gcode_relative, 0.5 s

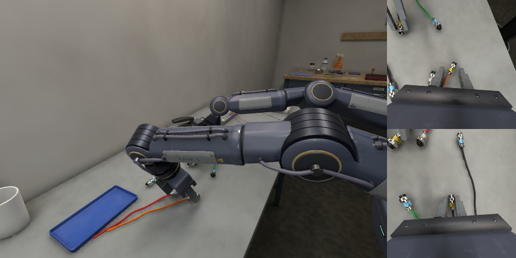R 733 84 869, 28 41 -87, 96 -7 28, 17. L 637 245 879, -18 -47 -87, -93 36 0, 36. Camera 380 627 1275, 49 -78 -40, -85 -53 -2

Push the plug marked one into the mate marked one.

T1 G91 G1 X-20.0 Y-5.3 Z-1.2 A-0.6 B8.4 C-7.4 S14.8
T2 G91 G1 X0.4 Y-0.1 Z-7.7
